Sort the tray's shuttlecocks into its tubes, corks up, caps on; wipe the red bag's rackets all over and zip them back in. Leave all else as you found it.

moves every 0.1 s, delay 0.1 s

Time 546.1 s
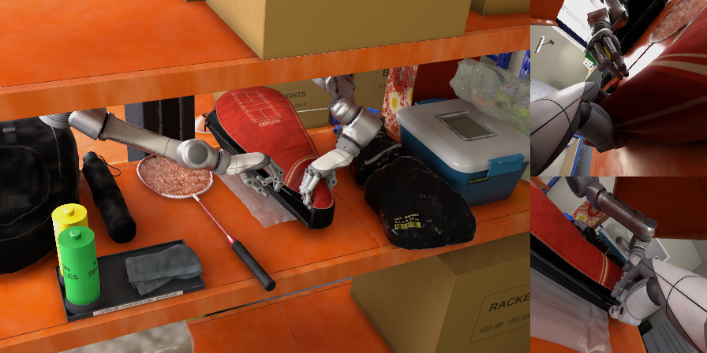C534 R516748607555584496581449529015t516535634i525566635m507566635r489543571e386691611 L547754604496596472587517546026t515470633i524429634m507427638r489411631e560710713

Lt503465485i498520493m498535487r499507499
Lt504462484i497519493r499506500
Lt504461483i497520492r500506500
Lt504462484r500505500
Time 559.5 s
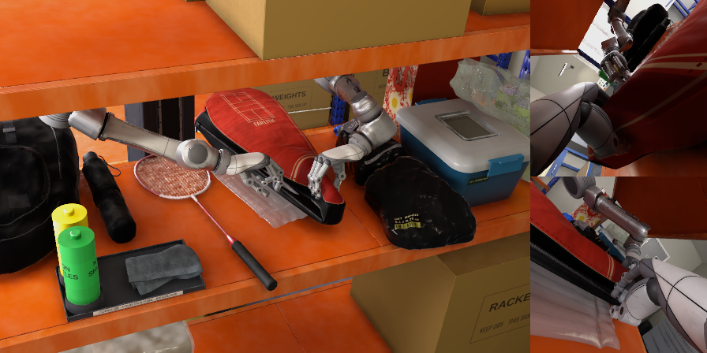C534 R516748607555584496581449529015t516535634i525566635m507566635r489543571e386691611 L549748606477589460586538534030t513483634i524434635m508439639r489427632e562713717

Lt505455486i498520492m497522488r500507498
Lt506451482i498521490m497523487r500508498
Lt505455483i498518492
Lt504461485i498515493m499519489r500505499
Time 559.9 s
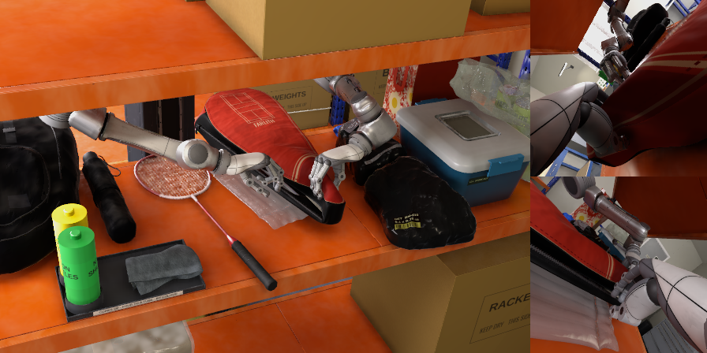C534 R516748607555584496581449529015t516535634i525566635m507566635r489543571e386691611 L549749606477589460586538534016t515474633i524441633m506443638r489431631e562713717

Lt503469489i498511495m497517490
R500498502i500499500m500499500 Lt502476493i499507497m498515492r500503499
R507497507498498503500t501504500i500496500m500496500 Lt501484496i499503499m498513493r500502499
R515495513497496507500t500502500i500499500m500499500 Lt500492498i499499500m497510495r500501500
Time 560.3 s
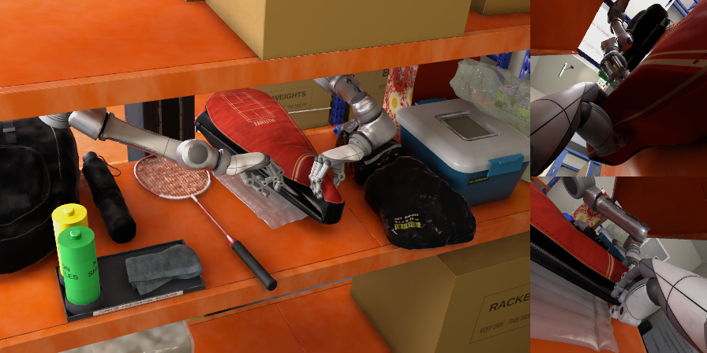C534 R516747607555584496581449529014t516535634i525566635m507566635r489543571e386691611 L549749606477588459586538534014t515472633i525441633m509443638r489432631e562713717

R520492517496495510500t501516495i499493497m500494497r500501498 Lt500494499i500498501m498509496
R520492518495495510500t500500501i500498500m500499500r500501500 Lt500494500i500498501r500501500
R518496516495496509500t500505498i500497499m500497499 Lt501486498i500503499m498512494r500503499
R515501514496496508500t501514494i499493498m499493497r500500498 Lt502474495i499509496m498516492r499505498
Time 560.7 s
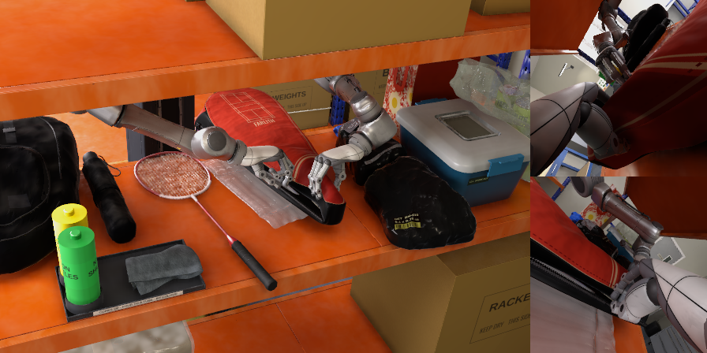C534 R523746612545589495584460537000t518545632i525560634m507561633r489544570e399677608 L549748606477589460586538534030t513484634i524434635m508440640r489429632e562713717

R510507509t499497501i500501501m500501501r500499501 Lt504461490i498516494m497520490r499507498
R506512505499499502500t499503500i500499500m500499500r500499500 Lt506452484i498521491m497522488r500508497
R502516503t498491503i501503501m501504503r500500502 Lt505453483
R501514503499500502500i501502501 Lt504460485i498514494
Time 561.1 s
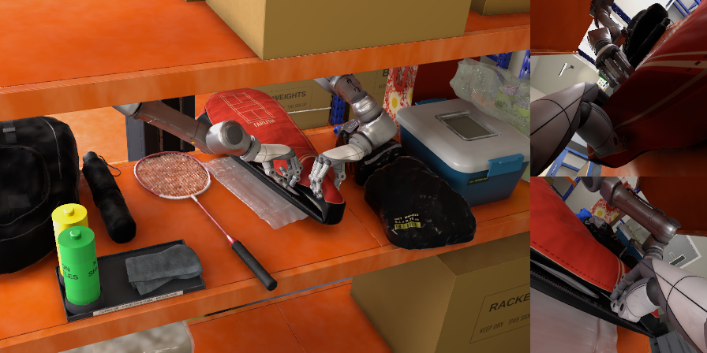C534 R527749616538592493585468541000t518545633i525560635m506560634r489543571e408673607 L549749607477589460586538534017t514476633i524441633m510444638r489432631e562713717

R501513504498500503500t499494502 Lt503467488i498510495m497517490r500504499
R502513505498500504500t499494502i501502501 Lt502475492i498506497m498514492r500503499
R502515504498500505500t499494502i501503501m500501500 Lt501483496i500502499m498512493r500503499
R501515503497500505500t499492502 Lt500490498i500499501m498510495r500502499
